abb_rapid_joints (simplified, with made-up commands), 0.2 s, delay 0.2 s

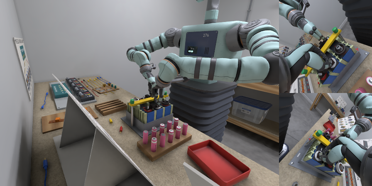R joints 51 49 -61 118 88 -66 11, 362 -53 123, 0 -1 -100, 18 98 -1, 1, tips 12 30 104, 13 50 105, 5 37 56. L joints 59 43 -62 97 115 -72 -25, 417 54 123, 0 2 -100, 18 98 2, 2, tips 12 -29 104, 13 -51 105, 5 -37 56. Torso joints 352. Base. Camera 822 482 378, -54 -77 -34, -82 57 2
T_ROB_R: MoveAbsJ [51.4,48.9,-60.8,118.0,88.4,-66.0,11.2], v10, fine, tool0;
T_ROB_R: g_MoveTo 1.1;
T_ROB_R: Set_thumb [12.4,29.9,103.6];
T_ROB_R: Set_index [13.1,50.1,105.0];
T_ROB_R: Set_middle [5.5,37.0,56.3];
T_ROB_L: MoveAbsJ [59.5,43.5,-62.4,96.8,115.0,-72.4,-25.2], v10, fine, tool0;
T_ROB_L: g_MoveTo 1.9;
T_ROB_L: Set_thumb [12.3,-29.3,104.1];
T_ROB_L: Set_index [13.3,-50.7,105.1];
T_ROB_L: Set_middle [5.3,-37.1,56.1];
Set_torso [351.7];
Set_base [0.0,0.0,0.0];

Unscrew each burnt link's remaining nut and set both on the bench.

T_ROB_R: MoveAbsJ [60.6,39.4,-63.4,96.9,130.8,-91.3,-44.1], v500, fine, tool0;
T_ROB_R: g_MoveTo 0.0;
T_ROB_R: Set_thumb [14.0,43.7,98.6];
T_ROB_R: Set_index [15.4,35.9,99.8];
T_ROB_R: Set_middle [5.5,37.1,53.3];
T_ROB_L: MoveAbsJ [54.8,47.1,-64.1,116.5,66.9,-70.1,53.0], v400, fine, tool0;
T_ROB_L: g_MoveTo 0.0;
T_ROB_L: Set_thumb [14.9,-43.2,99.0];
T_ROB_L: Set_index [15.3,-37.0,99.4];
T_ROB_L: Set_middle [5.3,-37.6,53.0];
Set_base [0.0,-0.1,0.0];
